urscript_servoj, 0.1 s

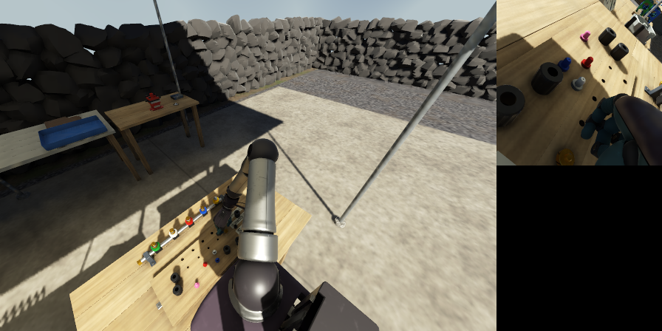R joints 51 67 21 97 8 45 -142, 385 -130 24, 0 0 -100, -13 99 0, 19, tips 17 23 107, 17 71 108, 6 43 74, -10 40 66, -21 39 60. Torso joints 847. Base. Camera 0 91 887, 51 -53 -68, -72 -69 0
servoj([0.8976, 1.1732, 0.3718, 1.6929, 0.1384, 0.7910, -2.4840])
rq_move(205)
set_thumb([0.017, 0.023, 0.107])
set_index([0.017, 0.071, 0.108])
set_middle([0.006, 0.043, 0.074])
set_ring([-0.010, 0.040, 0.066])
set_little([-0.021, 0.039, 0.060])
set_torso([0.847])
set_base([0.000, 0.000, 0.0000])

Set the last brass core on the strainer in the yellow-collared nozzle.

servoj([0.8923, 1.1930, 0.3652, 1.6820, 0.1305, 0.7819, -2.4859])
set_thumb([0.017, 0.024, 0.107])
set_base([0.000, 0.000, 0.0001])
